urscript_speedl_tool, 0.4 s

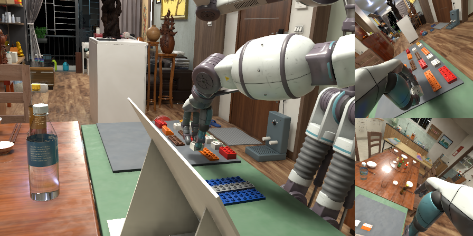R -94 -115 1280, 0 100 0, -98 0 -18, 119, tips 21 -14 152, 30 130 154, 6 130 155. L 70 323 991, -1 100 2, 36 2 -93, 25, tips 21 -36 153, 34 -81 154, 9 -81 154. Camera 398, 1 25 97, 100 -5 0

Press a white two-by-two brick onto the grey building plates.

speedl(in_tool([0.000, 0.000, 0.000, 0.00, 0.00, 0.00]), a=5) # right
rq_move(0) # right
set_thumb([0.000, 0.000, 0.000]) # right
set_index([0.000, 0.000, 0.000]) # right
set_middle([0.000, 0.000, 0.000]) # right
speedl(in_tool([0.024, 0.148, -0.016, -0.02, -0.02, -0.98]), a=5) # left
rq_move(233) # left
set_thumb([0.000, 0.000, 0.000]) # left
set_index([0.000, 0.000, 0.000]) # left
set_middle([0.000, 0.000, 0.000]) # left
